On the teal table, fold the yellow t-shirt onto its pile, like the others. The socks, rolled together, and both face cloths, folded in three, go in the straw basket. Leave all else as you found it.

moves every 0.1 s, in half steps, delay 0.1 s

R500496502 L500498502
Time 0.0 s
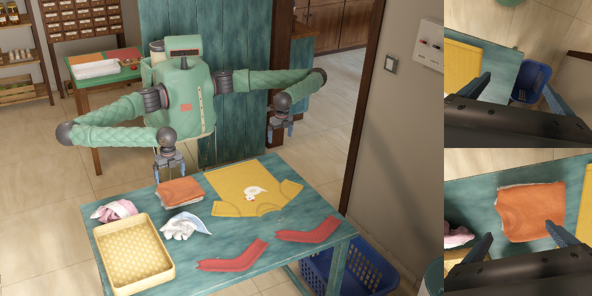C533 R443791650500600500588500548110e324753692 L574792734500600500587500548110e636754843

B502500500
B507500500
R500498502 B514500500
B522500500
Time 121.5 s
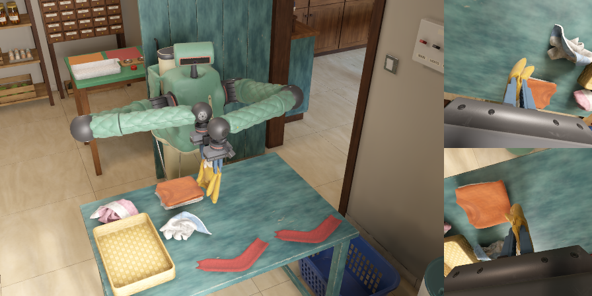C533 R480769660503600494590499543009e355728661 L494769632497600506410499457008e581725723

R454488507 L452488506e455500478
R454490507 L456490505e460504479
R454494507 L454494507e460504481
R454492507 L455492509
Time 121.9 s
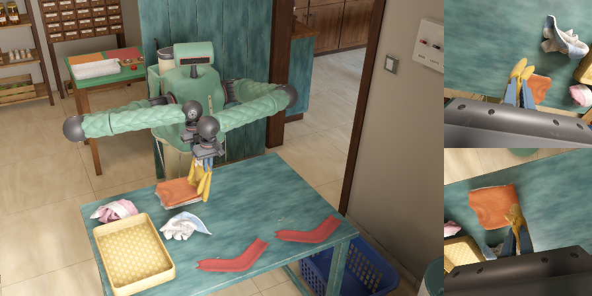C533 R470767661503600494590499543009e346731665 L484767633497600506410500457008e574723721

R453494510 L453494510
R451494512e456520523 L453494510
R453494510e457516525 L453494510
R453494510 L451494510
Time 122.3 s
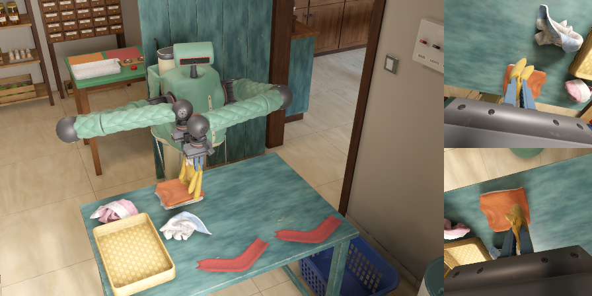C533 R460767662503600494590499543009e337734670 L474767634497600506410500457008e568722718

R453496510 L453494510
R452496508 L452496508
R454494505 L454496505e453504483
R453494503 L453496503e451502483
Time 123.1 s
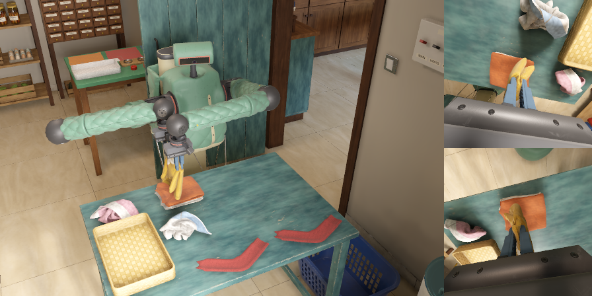C533 R440766662503600494590499543009e320743681 L454766634497600507410500457008e553721713

R464500496 L464498496
R468498495 L468498495e454506489
R470498497 L470500495
R472498496 L474498496
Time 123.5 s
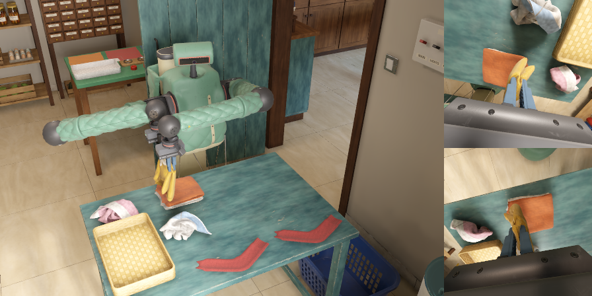C533 R433767661503600494590499543009e314748686 L446767633497600507410500457008e546721711

R476500496 L476500496
R479500497 L479498497
R483498498 L483498498
R485498499 L485498499
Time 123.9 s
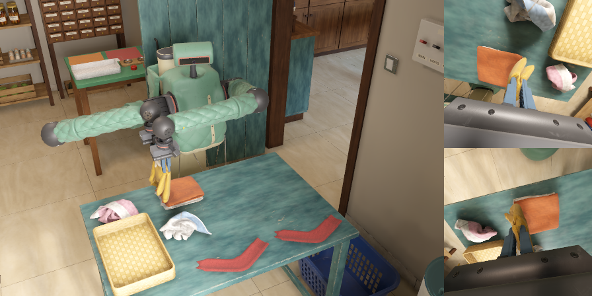C533 R428767659503600494590500543009e311751689 L441767632497600507410500457008e540722710

R490498500 L489498498
R492498500 L492498500
hold
hold
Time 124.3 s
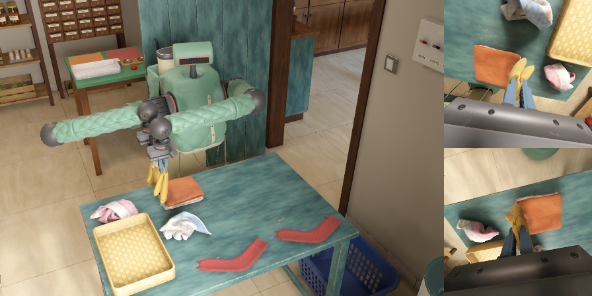C533 R425767659503600494590500543009e309753691 L439767631497600506410500457008e537722709

hold
hold
hold
L503496503
hold
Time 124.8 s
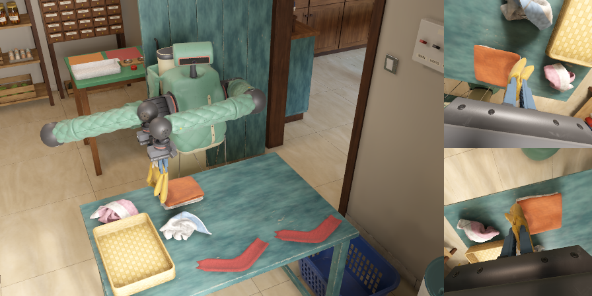C533 R425767659503600494590500543009e309753691 L439767631497600506410500457008e537722709

hold
hold
hold
hold
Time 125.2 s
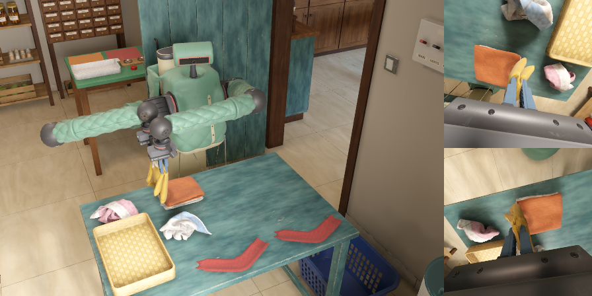C533 R425767659503600494590500543009e309753691 L439767631497600506410500457008e538722709

hold
R503498505 L503498505
R506500507 L505500505
R510502506 L510502506498500500500
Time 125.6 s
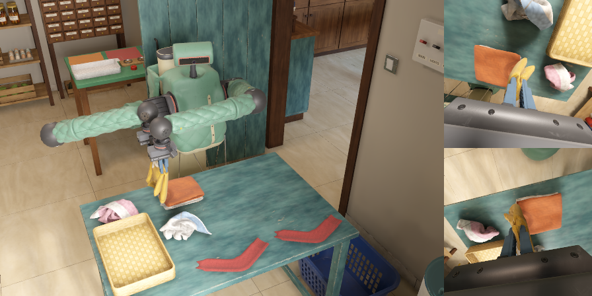C533 R426768659503600494590500543009e309753691 L439768631497600506410500457008e538722709

R512502507 L512502507
R513504509498500500500 L515504509499500502500e506508499
R515506511499500502500e505492495 L513506511
R517508512499500502500 L517508512499500502500
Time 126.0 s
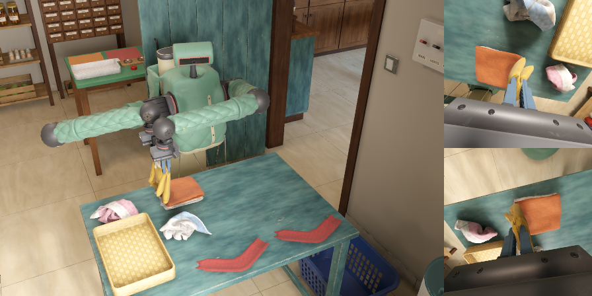C533 R428769660503600493590500543009e310752690 L441769632496600505410498457008e541723710

R519508512497500503500 L519510512499500502500
R522512513497500505500 L522514513497500505500
R524514513497500505500 L522514513498502507500
R524514515498500507500 L526514512498500507500
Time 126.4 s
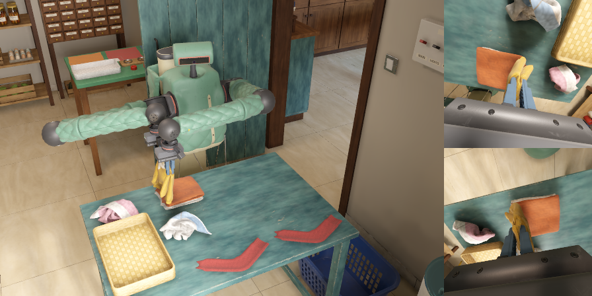C533 R432772662500600492590504543009e313750687 L445772634493600504410495457008e548724711

R524516515498500507500 L524514513498500507500
R524516515496500507500 L524514515496500507500
R522516513496500507500 L522516513496500507500e532520505
R522516513496500507500 L524518513496500507500
